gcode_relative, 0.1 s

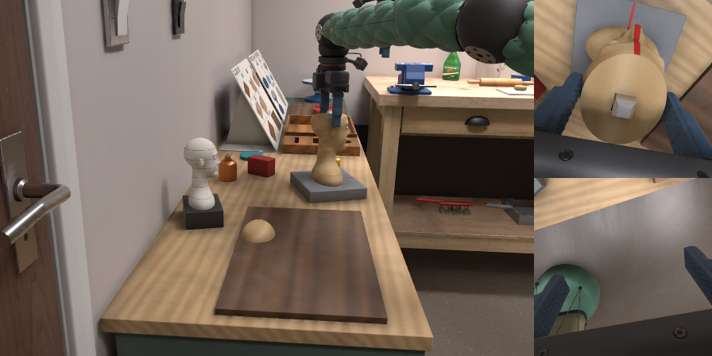R 676 -641 1096, 0 0 -100, 0 -100 0, 110. L 814 -366 949, 0 0 -100, -38 93 0, 74. Camera 784 937 1207, 13 -94 -30, -99 -15 1

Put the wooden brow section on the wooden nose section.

T2 G91 G1 X0.0 Y0.0 Z0.0 A0.0 B0.0 C0.0 S90.0
